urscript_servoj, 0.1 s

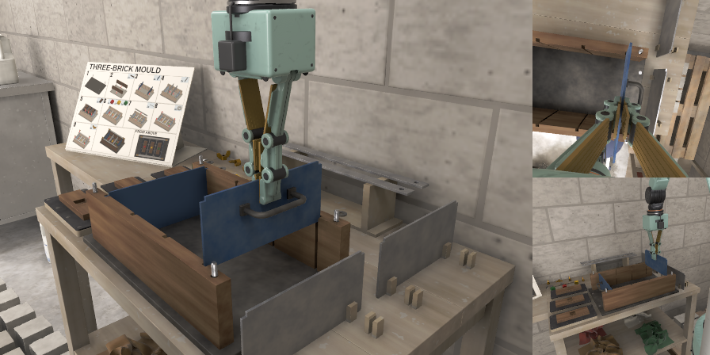R joints 16 25 121 -2 33 -9, 620 -175 197, -1 -2 -100, -10 -99 2, 3. Torso joints 159. Base. Camera 163 -610 448, 68 65 -35, 69 -73 -2
servoj([0.2784, 0.4448, 2.1166, -0.0341, 0.5809, -0.1514])
rq_move(250)
set_torso([0.159])
set_base([0.000, 0.000, 0.0000])

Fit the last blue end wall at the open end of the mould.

servoj([0.2780, 0.4399, 2.1174, -0.0354, 0.5822, -0.1500])
rq_move(255)
